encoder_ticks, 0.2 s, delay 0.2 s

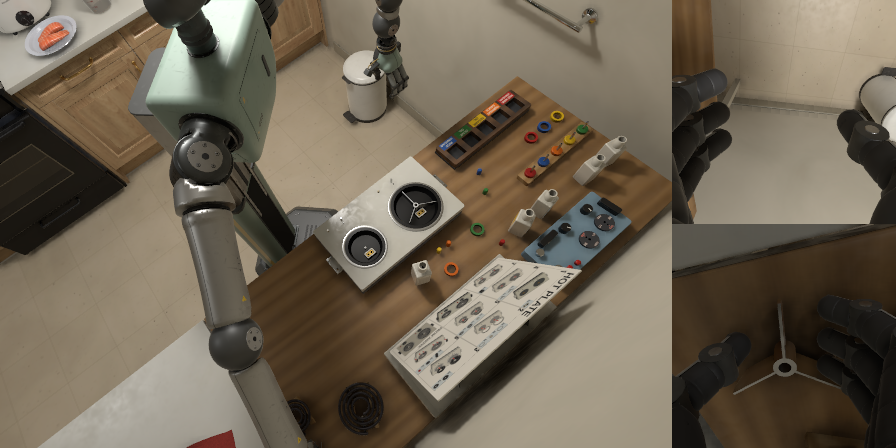R joints 56 69 -122 31 -33 41 -49, 297 -807 26, 1 0 -100, -61 79 0, 45, tips 0 -32 145, 23 30 146, 0 30 146, -23 31 147. L joints 96 70 -112 124 -75 -8 101, 393 342 185, 0 0 -100, -75 66 0, 73, tips 0 46 145, 23 -45 147, 0 -45 147, -23 -45 147. Torso joints 917. Base. Camera 484 -598 1204, -17 38 -91, 98 13 -13
2684,2833,656,2397,1670,2517,1490,45,0,-32,145,23,30,146,0,30,146,-23,31,147,3135,2841,771,3457,1198,1958,3199,73,0,46,145,23,-45,147,0,-45,147,-23,-45,147,917,0,0,2048

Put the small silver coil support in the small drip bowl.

2685,2833,656,2398,1669,2516,1491,32,0,-23,145,23,26,147,0,26,147,-23,27,147,3135,2841,771,3457,1198,1958,3199,74,0,47,145,23,-45,147,0,-45,147,-23,-45,147,917,0,0,2048
